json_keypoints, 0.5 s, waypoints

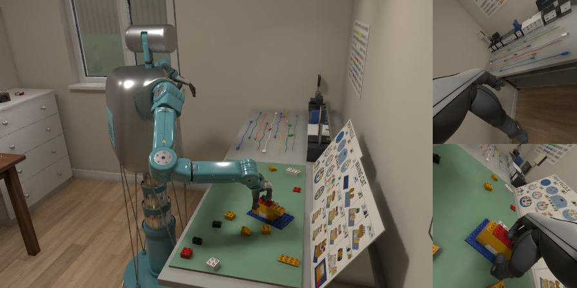R 287 -527 73, 2 0 -100, 92 39 2, 22, tips 16 20 106, 17 71 104, 6 43 74. L 349 448 275, 0 0 -100, -100 0 0, 96, tips 15 12 123, 21 -106 124, 4 -106 125. Base. Camera -303 -1430 781, 38 84 -39, 90 -42 -3
{"right": {"points": [284.1, -526.6, 193.3, 267.4, -535.0, 72.9, 305.7, -518.7, 73.7], "thumb": [16.4, 20.3, 106.5], "index": [17.4, 70.6, 103.5], "middle": [6.0, 43.3, 74.1]}, "left": {"points": [349.0, 448.0, 395.4, 291.0, 447.7, 275.4, 407.0, 447.6, 275.3], "thumb": [15.1, 12.0, 123.1], "index": [21.2, -105.6, 124.2], "middle": [4.1, -106.2, 125.3]}, "base": [0.0, 0.0, 0.000]}

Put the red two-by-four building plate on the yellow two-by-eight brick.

{"right": {"points": [282.8, -526.6, 206.1, 261.6, -535.7, 86.2, 302.4, -518.3, 85.9], "thumb": [16.5, 20.3, 106.5], "index": [16.4, 74.7, 108.9], "middle": [6.5, 44.0, 73.7]}, "left": {"points": [349.7, 446.2, 396.4, 291.6, 446.1, 276.4, 407.6, 446.0, 276.3]}, "base": [-0.1, -0.1, 0.000]}
